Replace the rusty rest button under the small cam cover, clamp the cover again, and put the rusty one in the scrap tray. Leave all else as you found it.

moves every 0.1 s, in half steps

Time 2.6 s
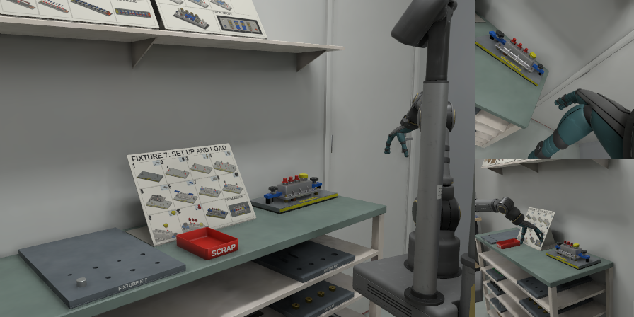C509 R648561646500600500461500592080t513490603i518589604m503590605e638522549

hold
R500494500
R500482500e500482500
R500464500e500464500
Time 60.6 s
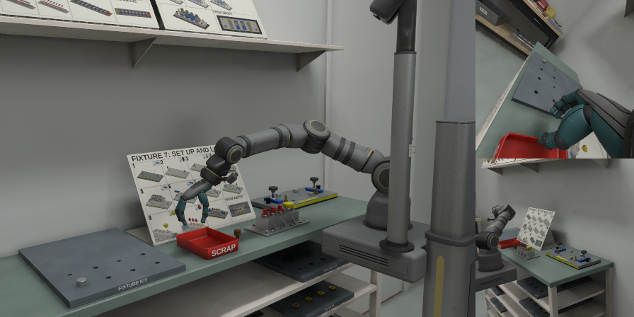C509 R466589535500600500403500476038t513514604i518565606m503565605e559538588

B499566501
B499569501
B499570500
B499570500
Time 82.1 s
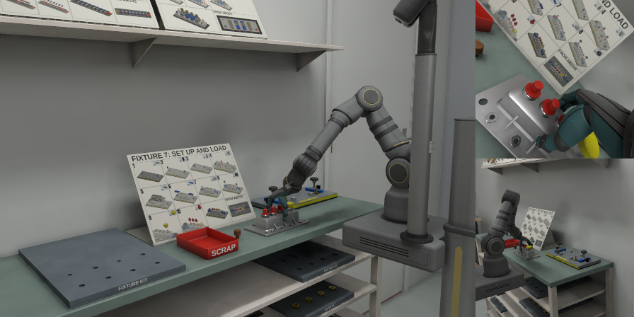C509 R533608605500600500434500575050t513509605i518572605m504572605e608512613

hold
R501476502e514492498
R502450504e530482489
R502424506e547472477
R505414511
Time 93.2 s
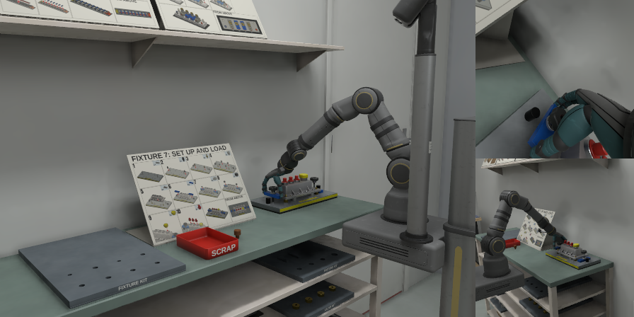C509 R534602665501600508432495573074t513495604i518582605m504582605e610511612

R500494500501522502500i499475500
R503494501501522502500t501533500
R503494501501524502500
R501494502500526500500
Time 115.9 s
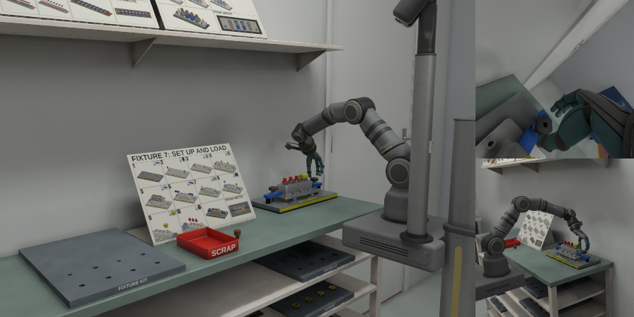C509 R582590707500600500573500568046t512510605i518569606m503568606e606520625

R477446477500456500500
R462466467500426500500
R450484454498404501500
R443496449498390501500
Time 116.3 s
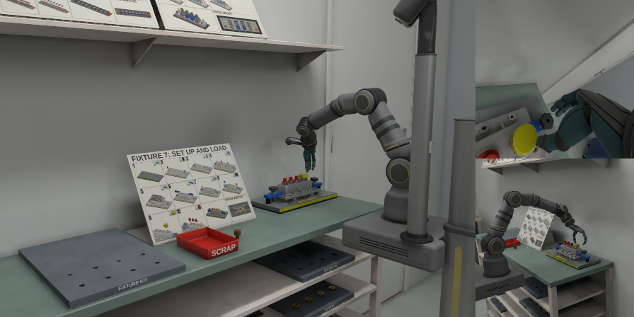C509 R574584700500600500532500595046t512510605i518569606m503569606e613512617

R440498447498386501500
R440500447500386500500
R441500449501386502500
R441500449499386503500
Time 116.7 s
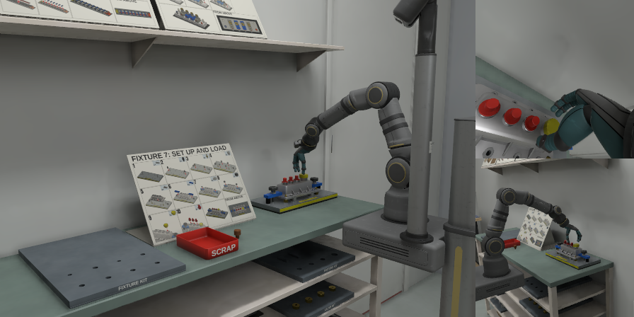C509 R563585690501600500460500592046t512510605i518569606m503569606e622507612

R442498451498388501500
R440500452498388501500e543514553
R439498450499386503500
R439496450497384503500
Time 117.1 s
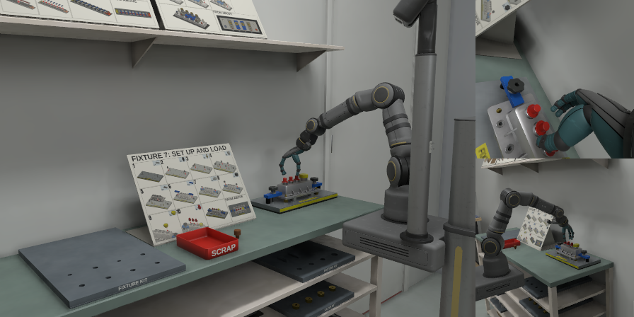C509 R552585680502600501409501542046t512510605i518569606m503569606e629509620

R439496450497384503500
R439498450497386503500
R442500451496386502500
R444504452496386502500
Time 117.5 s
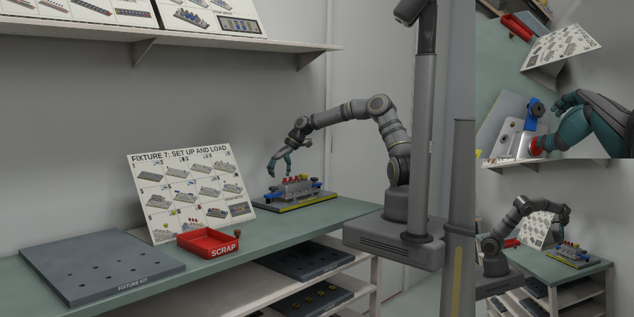C509 R541584670501600501405501469046t512510605i518569606m503569606e629519636

R452514460496392502500
R465532469498428501500
R479548481498466501500
R492554491
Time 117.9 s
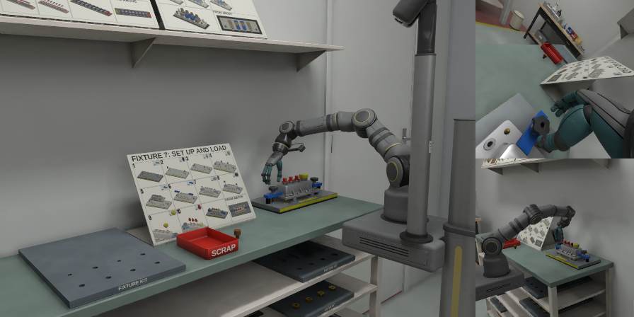C509 R534591665500600500426500433046t512510605i518569606m503569606e618533644

R498552496500498500500
R500534500
hold
R501502502
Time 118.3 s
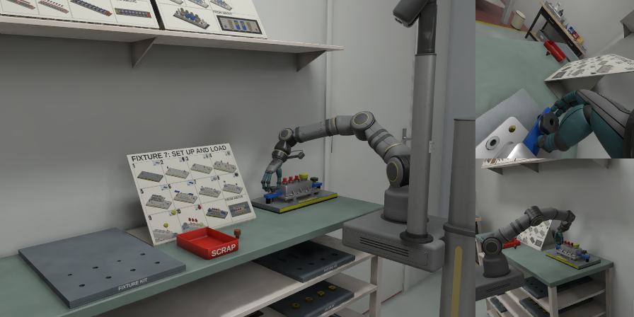C509 R534597665500600500427500432046t512510605i518569606m503569606e617535645

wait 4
R502498499
hold
hold
hold
Rt500504500i500498500m500497500
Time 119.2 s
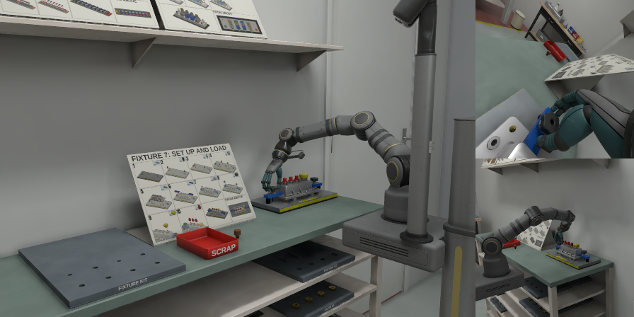C509 R534597665500600500426500432046t512510605i518569606m503569606e617535645

Rt500506500i500496500m500495500
Rm500495500
Rt500505500i500494500m500494500
Rt500504500i500494500m500494500
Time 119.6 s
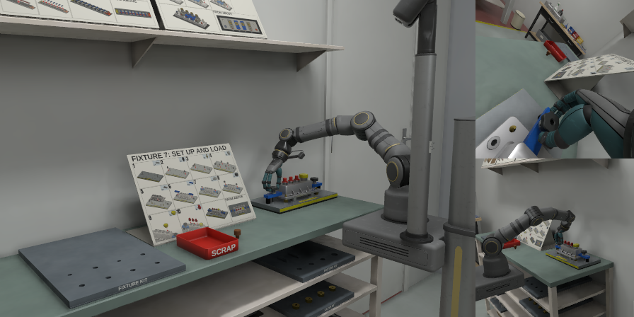C509 R534597665500600500426500432035t513516605i518564606m503563606e617535645

Rt500504500i500493500m500494500
Rt500499500i500498500m500497500
Rt501508498i500493498m500497498
Rt501517496i499489497m500495498
Rt502523493i499485495m500493497
Rt502522494i499485496
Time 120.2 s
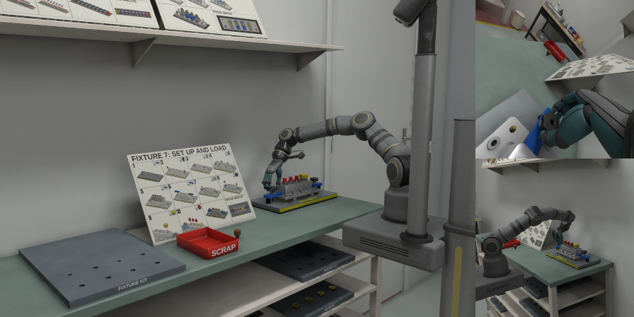C509 R534597665500600500426500432029t513518604i518561605m503560605e617535645

Rm501492498
Ri499485496
hold
Rt501515497i500489498m500494499
hold
R501498502500502500500
R501498502500514500500
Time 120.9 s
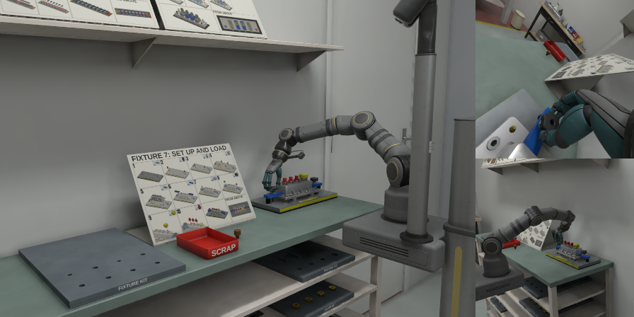C509 R534597665500600500426500433030t513518605i519560606m503560606e617535645

R501498502500528500500
R501498502500544500500t501517496m501494498
R501498502500558500500t501519495i498487497m501493497
R501498502500572500500t501521494i498486496
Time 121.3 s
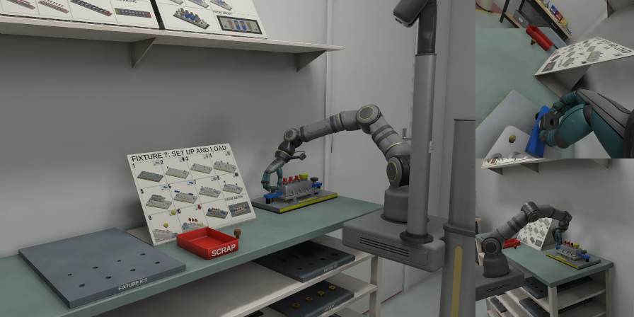C509 R534597665500600500409500458030t513518605i518560606m504560605e621529643

R503498501500580500500t501519495i498487497
R503498501500582500500t502521494i499486496
R503498501500582500500t502522494i499485496m500492498
R503500501500582500500
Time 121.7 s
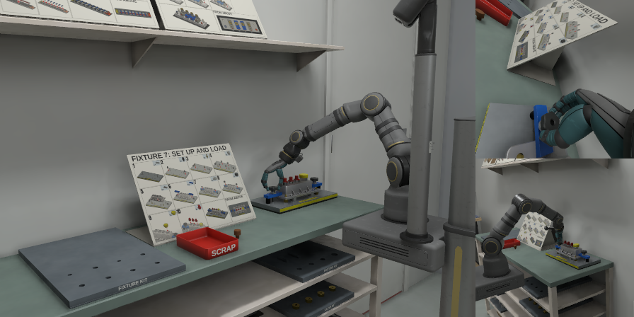C509 R534597665500600499401501510029t512518604i518561606m504560605e623518632

R503500501502582499500
R503500501502582499500
R503500501500582500500
R503500501500582500500
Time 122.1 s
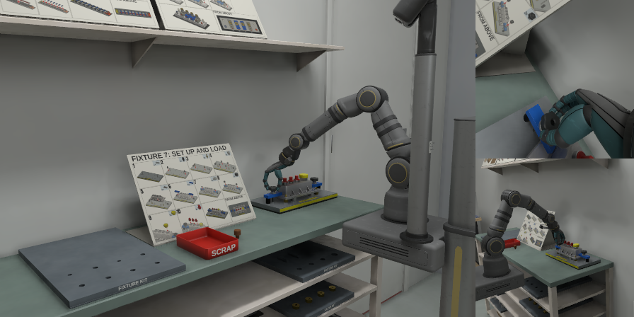C509 R534597665500600499419500559029t513519604i518561606m503560605e614510616

R503498501500582500500
R503498501501584497500
R503498501501584497500
R503498501503584497500
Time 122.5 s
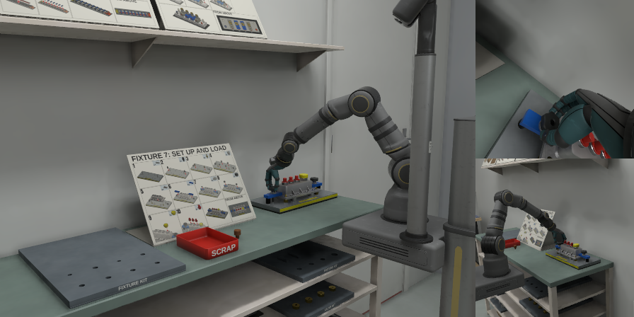C509 R534597665499600498461501592029t513519604i518561606m503560606e604511602

R504498500504584498500e449530468
R504498500503584497500
R504498500501584497500
R504498500501582497500
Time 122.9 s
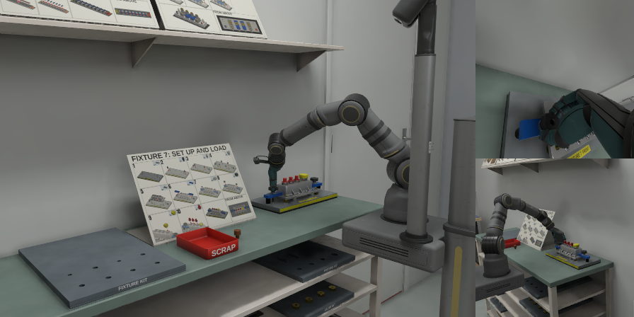C509 R534597665499600500514500599029t513519605i518561606m503560606e594518597

R504498500499582498500
R504498498499578498500
R504498498499572498500
R504498498500558500500
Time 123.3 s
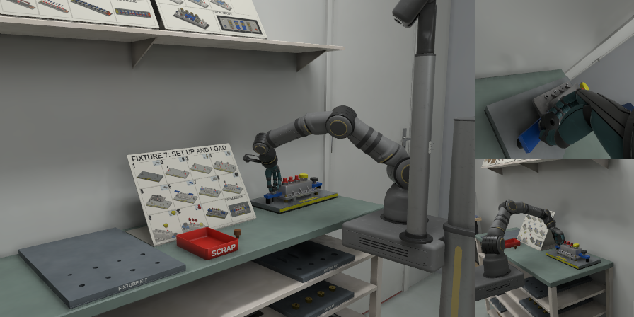C509 R534597665500600500559500581029t513518605i518561606m504560606e585528599

R504498498500542500500
R504498498500524500500
hold
hold
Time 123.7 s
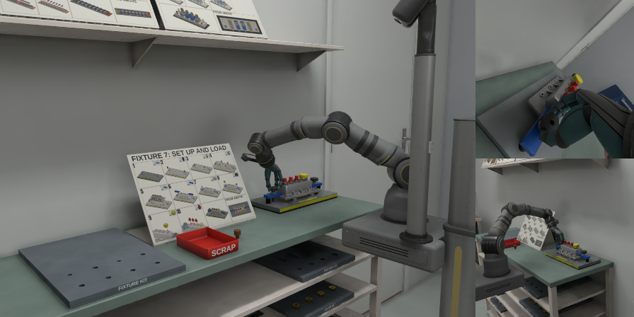C509 R534597665499600500570500571030t512518605i518561606m504560606e582532602

hold
R504496498t501511498i499492499m500496499
Rt500501500i501500500m500499500
R502494499t500499500i500501500m500501500
Rt500499500i500502500m500502500
R502496499t500498500i499502500m500502500
R501494497t500501500i500499500m500500499
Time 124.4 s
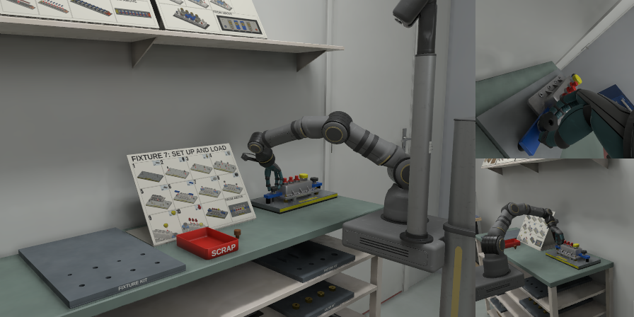C509 R534596665499600500570500571034t512516605i518563606m504563606e582532602

R500476491500494500500t500497500i500503500m500503500
R499460478500484500500
R499462444500460500500
R500480409500436500500i500500499m500501500
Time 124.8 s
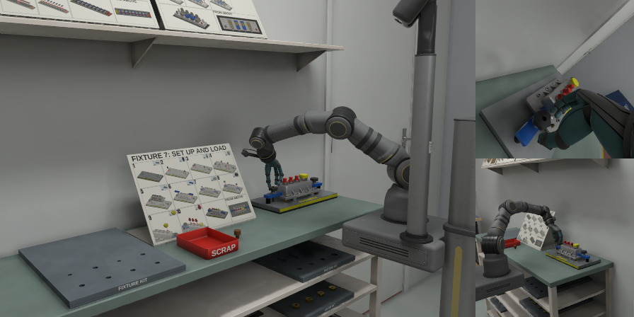C509 R534591660499600500562500578039t512514605i518566606m504565606e585527598

R497494383499420498500m500500499
R495500378499416498500i500499500
R488500381499416498500t500501499
R480500384500418500500t500501500
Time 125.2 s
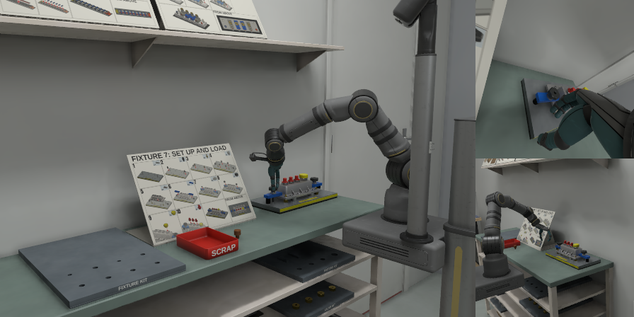C509 R533590638500600500514500599039t512513605i518565606m504565605e600513587

R470500385500424500500
R460500387498432501500
R448498390498438501500
R440498393498440501500
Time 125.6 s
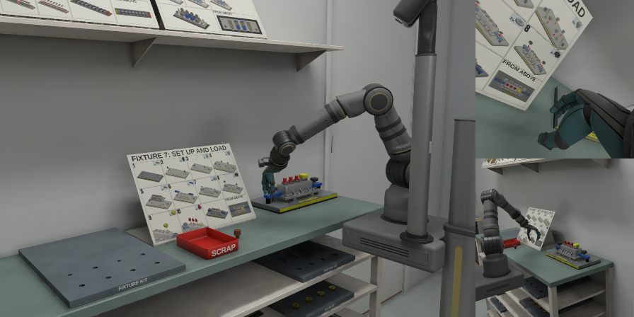C509 R526590616500600500468500595038t512514605i518565606m504565605e607509584

R435498395500440500500
R431500397500440500500
R429498398498440501500
R432500399498440501500
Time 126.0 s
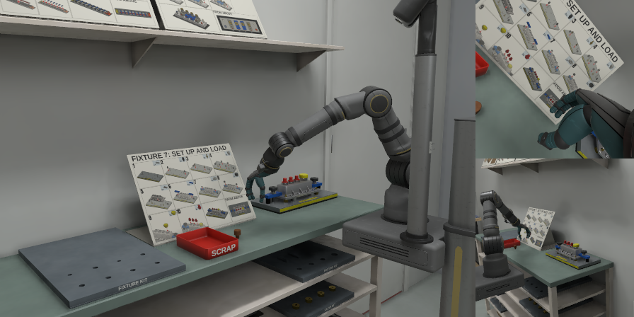C509 R513590596500600501434500575038t512514605i518565606m504565605e604511581

R432502399498438501500
R435508406498440501500
R448528426498454501500
R466548452498472501500
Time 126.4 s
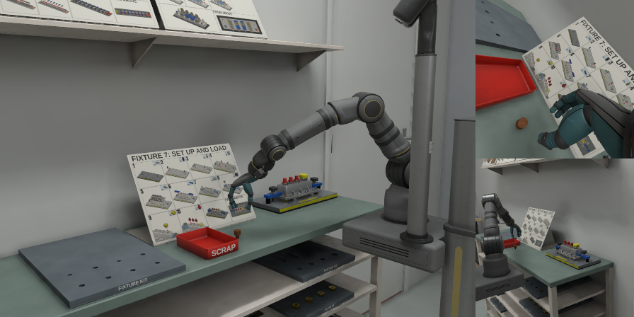C509 R501592578500600500411500546038t512514605i518565606m504565605e598516580

R483560475498486501500
R492556492
R498536501
R502516504
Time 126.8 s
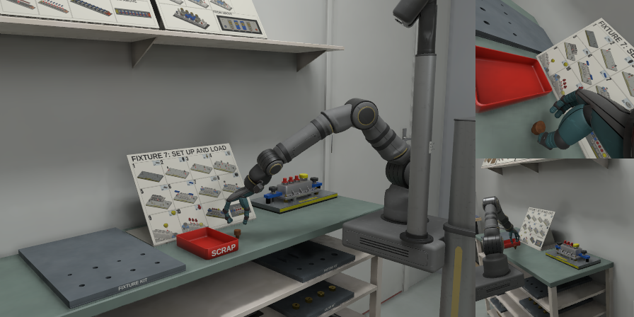C509 R498602575500600500408500540038t512514605i518565606m504565605e593520578

hold
hold
hold
R500514500t500502499i500497499m500498500
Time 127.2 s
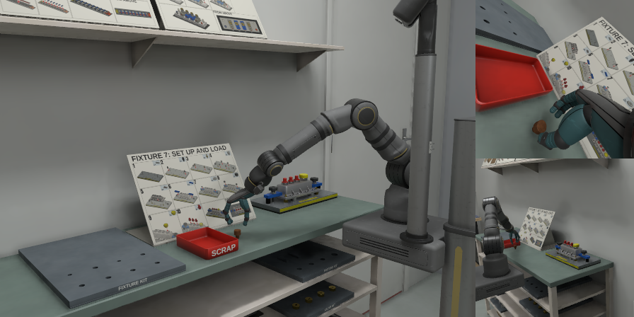C509 R499603575500600500409500540038t512514605i518565606m504565605e593520578

R500530500t501504499m500499500
R500538500t501509499i499494499m500498500
R501534502t500501500i499500500m499500500
R501522502t500505500i500497500m500498500
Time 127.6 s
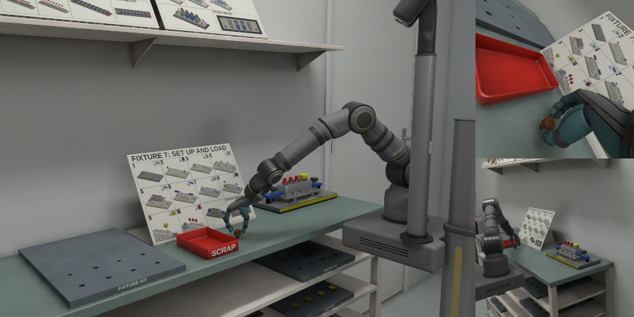C509 R498609575500600500409500540030t513520604i517561605m504564605e591522576

Rt499496500i500501500
hold
Rt500501500i500499500m500498500
Rt500504500i500496500m500496500
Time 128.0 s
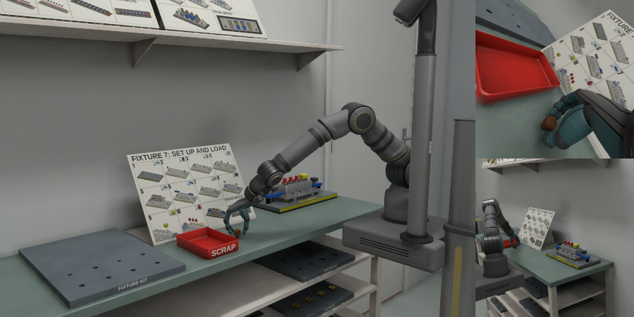C509 R498610575500600500409500540030t513518604i518561605m504562605e591523576

Rt500504500i500497500m500496500
Rt500503500i500497500m500496500
Rt500503500i500497500m500496500
Ri500497500m500496500
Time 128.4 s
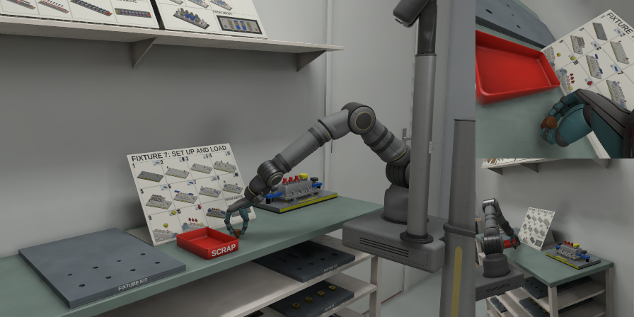C509 R498610575500600500409500540021t513523604i518557605m504557605e591523576

Rt500503500i500497500m500496500
Rt500503500i500497500m500496500
Rt500503500i500497500m500495500
Rt500498500i500496500m500501500
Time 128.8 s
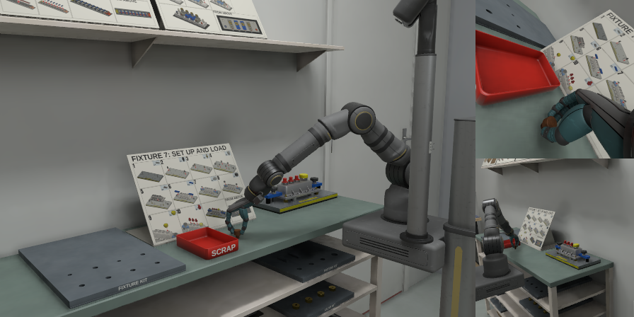C509 R498610575500600500409500540017t513524604i518554605m504553606e591523576

Rt500505499i500498499m500499499
Rt501512496i500495498m500497498
Rt501515496i500494498m500495498
Rt501510497i500495499m500497499
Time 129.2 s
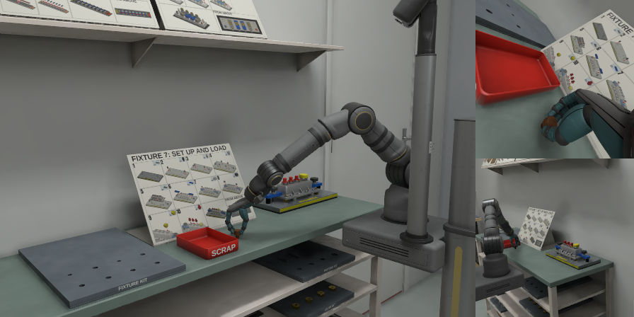C509 R498610575500600500409500540015t513526604i518554605m504554605e591523576

Rm500496499
hold
Ri499494498
hold
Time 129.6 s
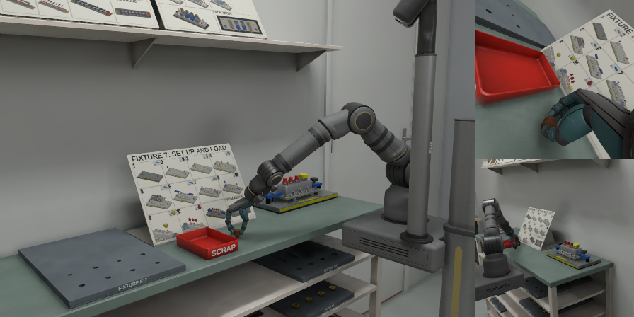C509 R498610575500600500409500540015t513525604i518554605m504554605e591523576

R501494502
R501472502
R500448500
R491428489500492500500
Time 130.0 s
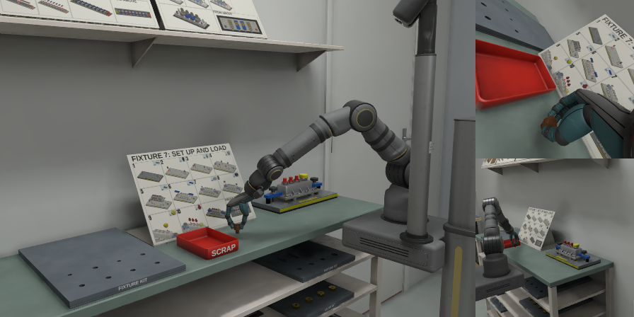C509 R498604574500600500408500540015t513525604i517553605m504553605e592521577

R479426472500478500500
R461446449500456500500
R446472430500436500500
R436490417500426500500t500510497
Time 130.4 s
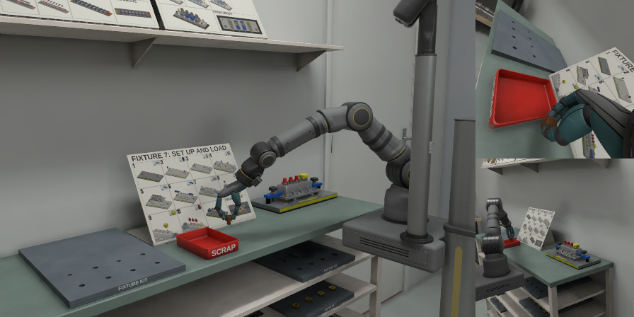C509 R490595564501600501401500511015t513525604i517553605m503553605e590522581

R436498417498426501500t501512497i500493498m500495498
R450508435498442501500t501513496i500492497
R467520460498462501500t501514496i500491497m500494498
R485518480498480501500t501514496
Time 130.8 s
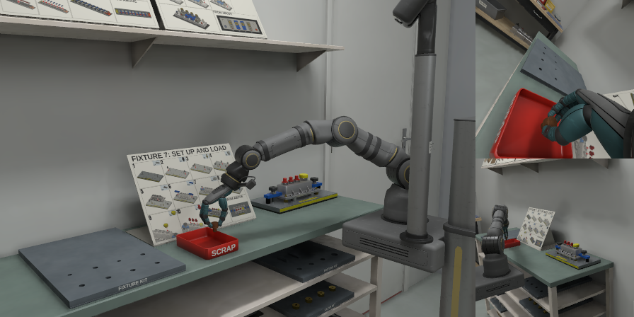C509 R482598552501600501403501477015t513526604i518553605m503553605e580534585

Rt501512497i499493498
Rt500509498i499494499m501495499
R500498500m501495498
hold
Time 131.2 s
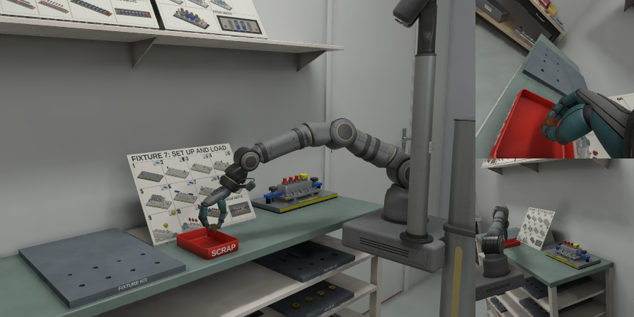C509 R481598552500600500403500475015t513525604i518553605m504553605e579536585

hold
R501520502
R501540502
R503550501
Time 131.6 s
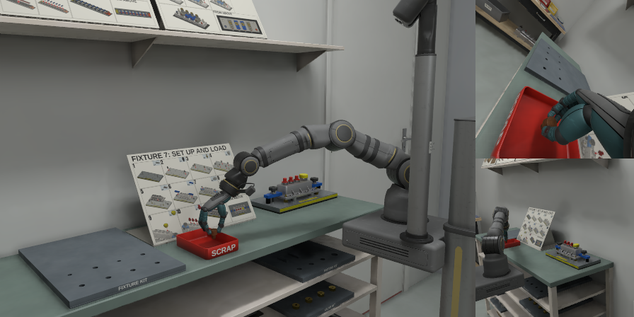C509 R481603552500600500403500475015t513525604i518553605m504553605e578537585

R503542501
R503532501
R501522502
R501512502
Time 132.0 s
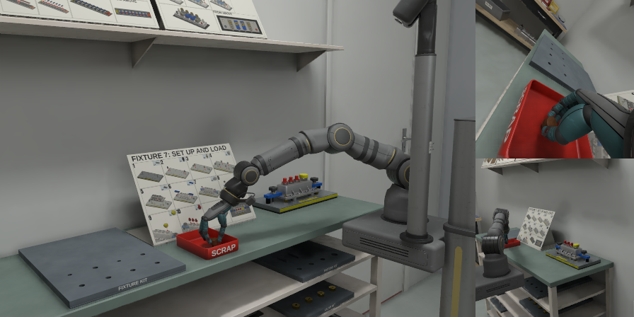C509 R481609552500600500403500475015t513525604i518553605m504553605e577539585

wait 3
Rt500505498i500497499m500498499
Rt500501500i500499500m500499500
Rt500499500i500501500m500501500
Rt500498500i500502500m500502500
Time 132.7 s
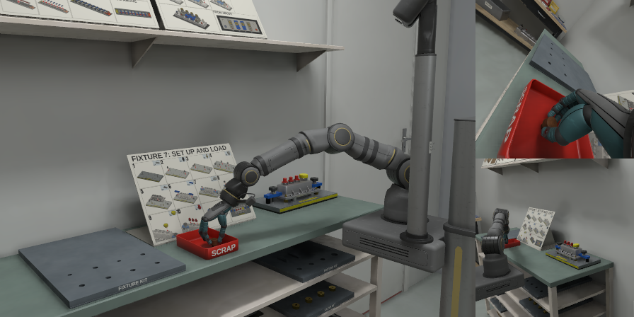C509 R481609552500600500403500475017t513523605i518553605m504553605e577540585

Rt500498500i500503500m500503500
Rt500497500i500503500m500503500
Rt500492500i500509500m500509500
Rt500491500i500510500m500510500
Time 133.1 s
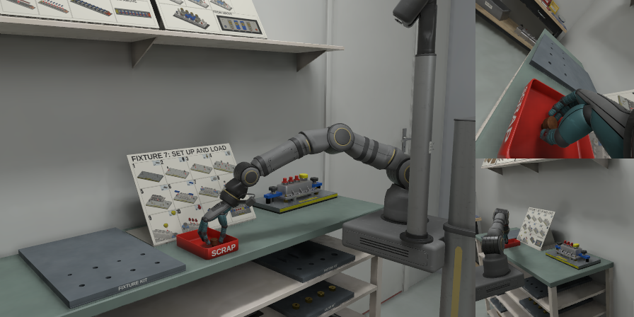C509 R481609552500600500403500475028t513518605i518559605m504559605e577540585

Rt500493500
hold
hold
hold
R501486502
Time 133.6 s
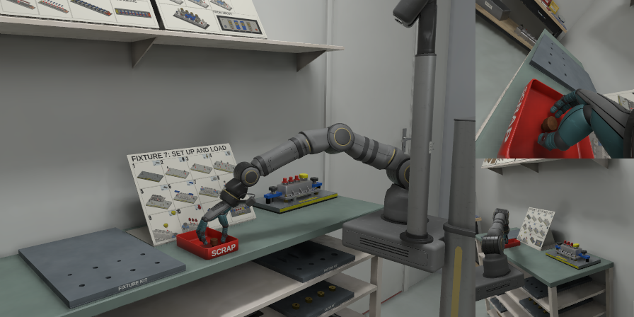C509 R481609552500600500403500475039t512513605i518565605m503566605e577540585

R501464502
R501436502
R503416501
R509406492t500495500i500505500m500505500
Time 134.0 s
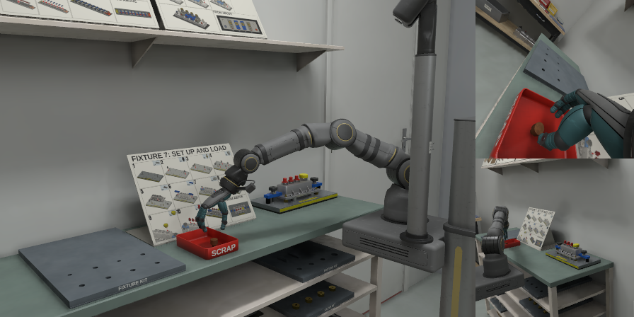C509 R481597552500600500403500475040t512513605i518566605m503566605e579536585

R523406477t500489500i500510500m500510500
R537416460t500485500i500514500m500514500
R549432448i500511500m500511500
R549448446
